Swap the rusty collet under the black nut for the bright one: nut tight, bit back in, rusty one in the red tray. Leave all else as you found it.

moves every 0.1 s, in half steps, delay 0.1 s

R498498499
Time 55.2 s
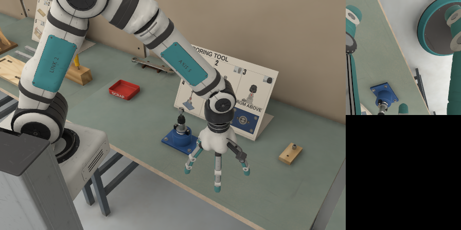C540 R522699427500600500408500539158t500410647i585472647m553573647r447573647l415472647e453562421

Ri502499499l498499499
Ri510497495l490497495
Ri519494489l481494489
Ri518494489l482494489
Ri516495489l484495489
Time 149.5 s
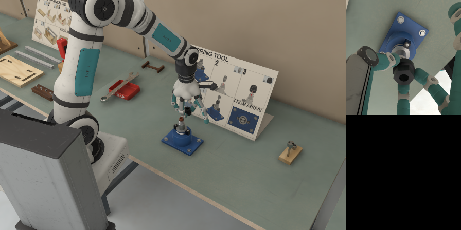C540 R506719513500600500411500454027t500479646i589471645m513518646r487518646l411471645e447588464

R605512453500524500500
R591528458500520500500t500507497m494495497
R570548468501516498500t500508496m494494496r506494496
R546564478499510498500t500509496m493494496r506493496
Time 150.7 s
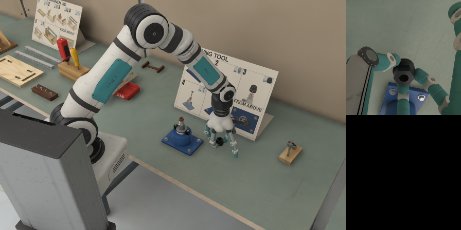C540 R535752501500600500404500473027t500479646i589471645m513518646r487517646l411471645e478611472

R496534499
R496520499
R498512499t500505497m495496497r505496497
R500506500
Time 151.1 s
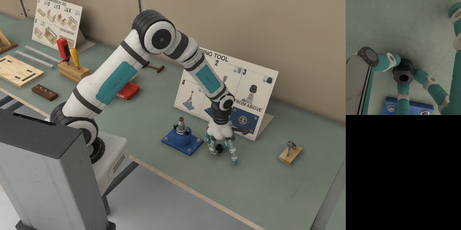C540 R534760500500600500404500473027t500479646i589471645m513518646r487517646l411471645e481615473

hold
hold
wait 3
R496498499
hold
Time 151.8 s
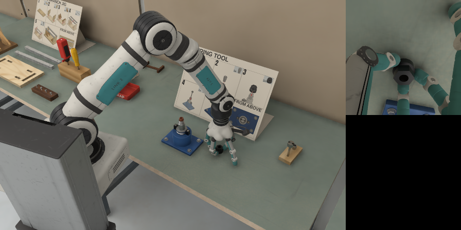C540 R534760501500600500404500473027t500479645i589471645m513518646r487518646l411471645e481615473

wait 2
R498496499t500503499m498497499r503498499
Rt500501500m500499500r501500500
Rt500499500m500501500r500501500
Rm500501500r499501500
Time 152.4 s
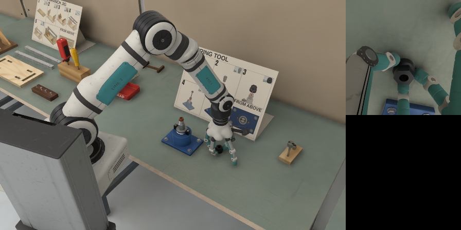C540 R534760501500600500404500473028t500478646i589471645m513518646r487518647l411471645e481615473

Rt500499499
R498496499t500499500m501501500r499501500
R498488499t500497500i502499499m502503500r498503500l498499499
R499476498
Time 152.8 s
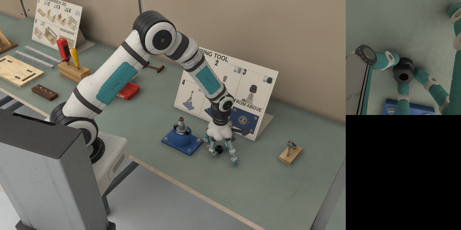C540 R534760501500600500404500473032t500477646i589471645m514520647r486519647l411471645e480614473

R499452498i510497495l490497495
R498426499t500498501i513496493m501501500l485495491
R498402499i513496492r499501500l483495489
R494392500500502500500i512496491
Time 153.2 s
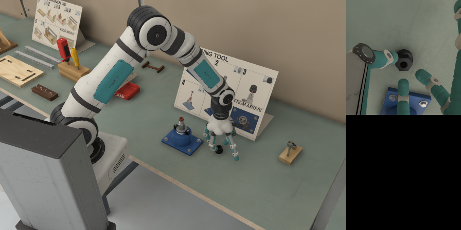C540 R534748501500600500404500473038t500474646i600468640m516522647r484522647l399467639e474606470

R480392505499508502500t500499500i510497492l492497493
R463400514499516502500i508497494l495498495
R438422526500528500500
R415448536500536500500i502499498
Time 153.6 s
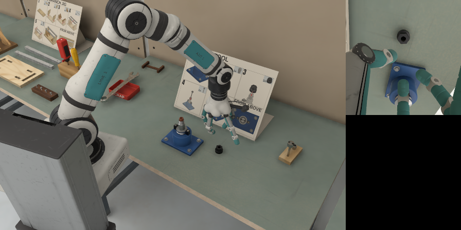C540 R530728502500600500402500479039t500472647i611464631m516522647r484522647l391465633e464597466

R401470540499542502500
R398482541499544502500i502500498
R403492539499542502500i503499497
R415500534501536502500
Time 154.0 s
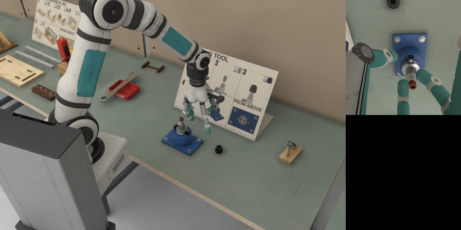C540 R511721511501600500400501509039t500472646i610464631m516522647r483522647l391465633e450590465

R441520523501526502500
R468536511502514501500
R488536505500506500500
R496526499
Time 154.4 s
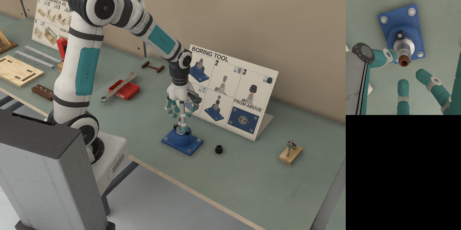C540 R497724516500600500404500528039t500472646i612464630m516522647r483522647l391465633e445589467

R499518498
R501510498
R501504498
hold
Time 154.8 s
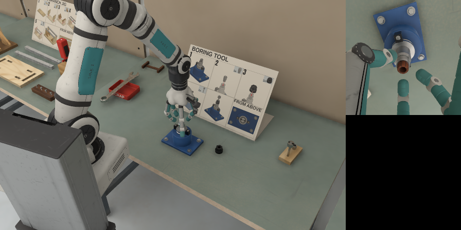C540 R497729516500600500404500529039t500472646i612464630m516522647r483522647l391465633e448590469

hold
hold
R501500498t500503500i501500499m498497500r502497500l496499496
R501502498502500501500t500507500m496494500r505494500
Rt500510500m494492500r506492500
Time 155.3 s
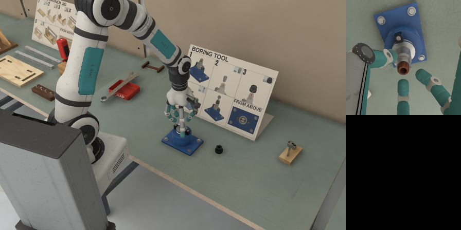C540 R497729516500600500404500529037t500474646i611464631m515521647r484521647l391465633e448591470

Rt500511500m493491500r507491500
Rt500511500m493491500r507491500
Rt500503498m498497498r503496498l497499497
Rt500506496i499500500m497495496r504494496l499499499
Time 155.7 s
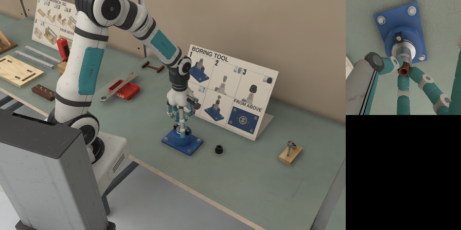C540 R497730516500600501404500529014t500486647i610464631m509513648r491512648l391465633e448591470

Rt500509495i496501503m495493495r505493495l502501502
Rt500508496i494502505m496494497r504495497l505502504
Ri495502504l506502505
Ri497501502r503494497l506502504
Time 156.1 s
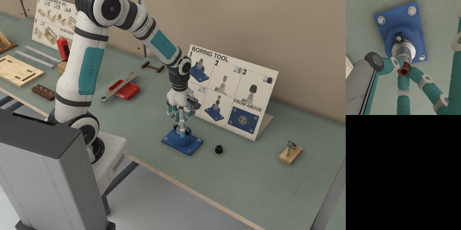C540 R497730516500600501404500529012t500486646i602467639m509512646r492512646l395466637e448591470

Rm496494496l505501504
hold
Ri502499499r504494496l505501503
Rl502501502
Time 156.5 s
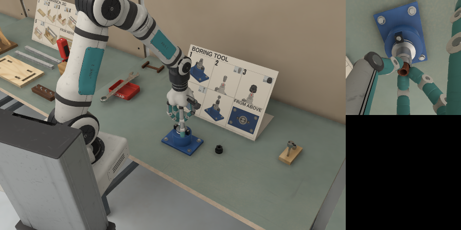C540 R497730516500600501404500529012t500486646i597468642m508511646r492511646l401467640e448591470

R499490498
R499476498t500508496i501500499l502501501
R499460498r503495497l501500500
R498448501500502500500i499501501l501500500
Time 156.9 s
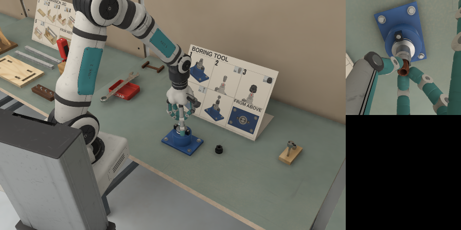C540 R497726516500600501404500529012t500486646i599468640m508511646r492511646l403469642e447590468

R487448515499508502500i497501502l502501501
R475458535499516502500l504501502
R457478556500528500500i499500500m497495497
R443496573500538500500i499500500l504501502
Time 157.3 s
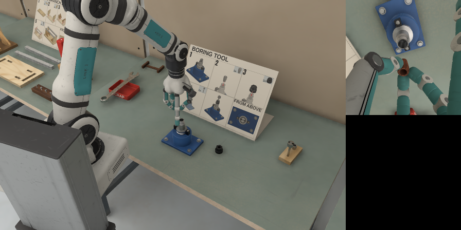C540 R492717523500600501409500540012t500486646i596469642m508511646r492511646l407469643e440587466

R436506584499542502500
R435508587499544502500i497501502l503501501
R435506587502544501500i496501502
R435506587502544501500
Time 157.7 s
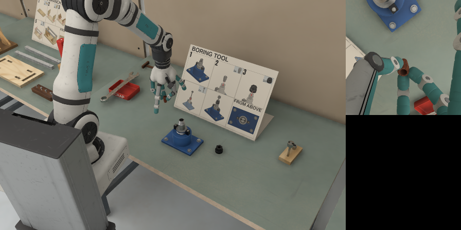C540 R480718540500600500423500564012t500486646i595469643m508512646r492511646l410470645e439589473

R434506585502544501500
R434506585502544501500i498501501l501500500
R435506587502544501500
R435506587501544502500
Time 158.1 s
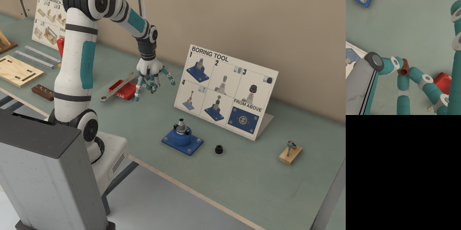C540 R464720561500600500451500587012t500486646i591470644m508512646r492511646l411471645e435594486

R436506585501544502500
R436506585502544501500
R436506585502544501500
R436506585502544501500
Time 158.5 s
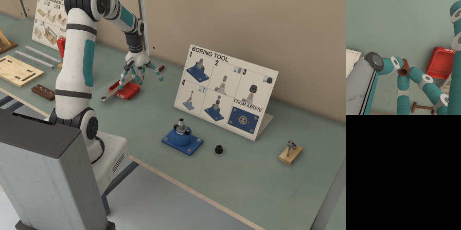C540 R450722580500600500482500598012t500486646i591470645m508512646r492511646l411471645e431602497

R438508586500542500500
R439514582502540501500
R446530572501536502500
R456544558501530502500
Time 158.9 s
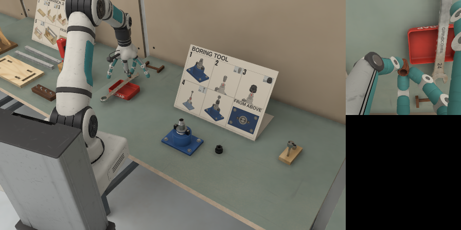C540 R437726598500600500512500599012t500486646i591470645m508512646r492511646l411471645e426613509

R472552538502520501500
R486550519502512501500
R494538507
R498526501502502501500
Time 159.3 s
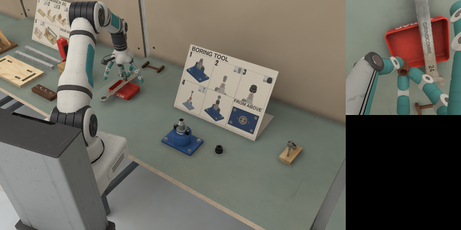C540 R432736604500600500522500598012t500486646i591470645m508512646r492511646l411471645e425620515

R501514498
R501508496
hold
hold
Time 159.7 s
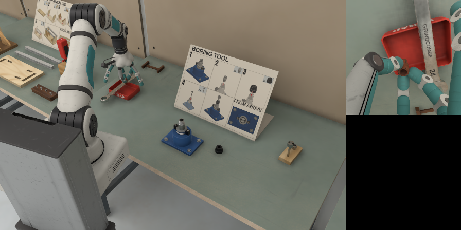C540 R432739604500600500523500597012t500486646i591470645m508512646r492511646l411471645e425622517

hold
hold
hold
R503498497
R505498497
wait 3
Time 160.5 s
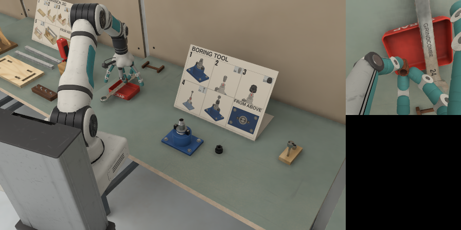C540 R433739604500600500522500597012t500486646i591470645m508512646r492511646l411471645e425623517

R501506496500502500500
R501516496501504498500
R503536497501504498500
R502550499500504500500
R502554499
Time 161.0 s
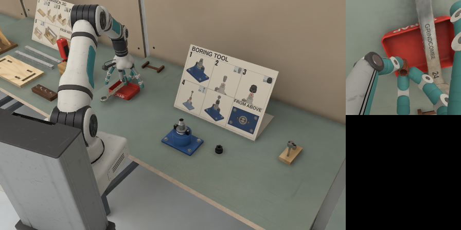C540 R433745604500600500525500597012t500486646i591470645m508512646r492511646l411471645e425627519

R501544498
R501532496
R501522496
R501512496
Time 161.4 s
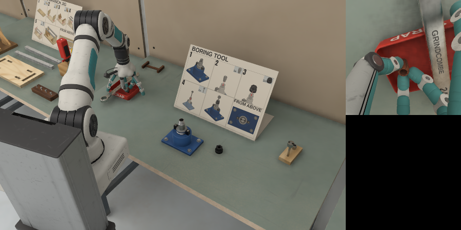C540 R433753604500600500525500597012t500486646i591470645m508512646r492511646l411471645e426630521

R501508498t500509495i498500500
hold
hold
hold
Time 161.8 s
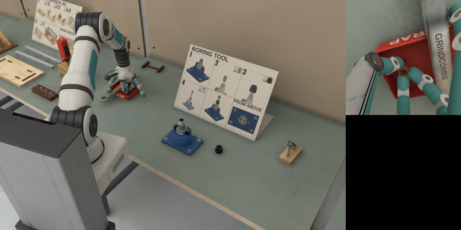C540 R433756604500600500525500597012t500486646i589471645m508512646r492511646l411471645e426632522

Rt500504498m499497499r502498499
R501496496t500499500m500499500r500499500
Rm500501500r499500500
R501496498r499500500
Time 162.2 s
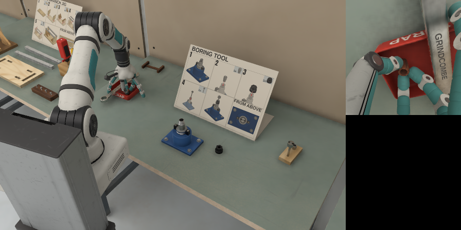C540 R433756604500600500525500597014t500484646i589471645m509512647r491512647l411471645e426632522

Rt500500499m501501499r499501499
R501496498t500499500i502500500m501501500r499502500l498500499
R501488496t500496500i503499499m502503500r498504500l497499499
R501476496t500497500m502502500r498503500
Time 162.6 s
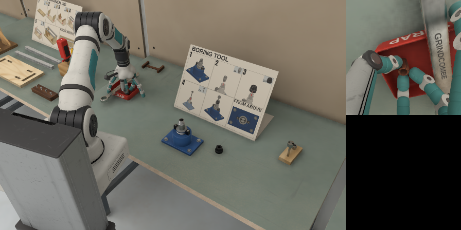C540 R433755604500600500525500597017t500484646i590470644m510513646r490513646l411471644e426632522

R501456498i510497494l490497495
R502438499t500499500i513496492m501501500l487496492
R506426493i515495490l487496492
R514422487i513496491l488496491
